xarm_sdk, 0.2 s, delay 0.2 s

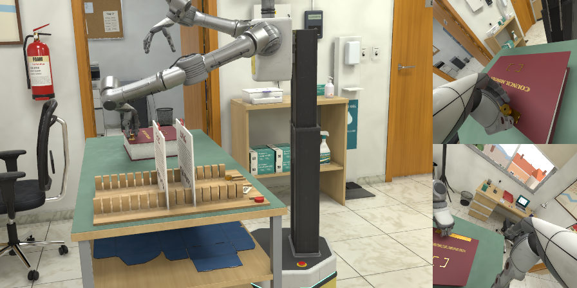R 557 77 1284, 0 0 -100, 100 0 0, 104, tips 9 -10 133, 25 112 135, 7 113 135, -11 113 131. L 656 344 948, -2 1 -100, 24 97 1, 30, tips 15 -27 134, 25 -74 135, 7 -73 135, -11 -43 71. Base. Camera 211 2231 1333, 5 -97 -23, -100 -4 -3
right.set_servo_cartesian([556.6, 77.3, 1283.5, -179.9, 0.1, 90.0])
right.set_gripper_position(850)
right.move_thumb(8.8, -10.0, 133.1)
right.move_index(24.9, 112.2, 134.9)
right.move_middle(6.5, 112.7, 135.3)
right.move_ring(-11.4, 113.1, 131.3)
left.set_servo_cartesian([656.4, 343.9, 947.8, 179.5, -1.1, 166.2])
left.set_gripper_position(247)
left.move_thumb(14.8, -27.1, 133.6)
left.move_index(25.5, -73.6, 135.2)
left.move_middle(7.3, -73.4, 135.0)
left.move_ring(-11.1, -43.1, 71.4)
base.move(0.0, 0.0, 0.0)

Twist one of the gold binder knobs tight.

right.set_servo_cartesian([557.7, 75.8, 1283.1, -179.9, 0.0, 90.0])
left.set_servo_cartesian([657.3, 341.7, 948.2, 180.2, -0.1, 168.4])
left.set_gripper_position(153)
left.move_thumb(15.1, -32.1, 133.6)
left.move_index(25.5, -66.6, 135.2)
left.move_middle(7.2, -65.8, 135.0)
left.move_ring(-11.1, -43.2, 71.1)
base.move(0.1, 0.0, 0.0)
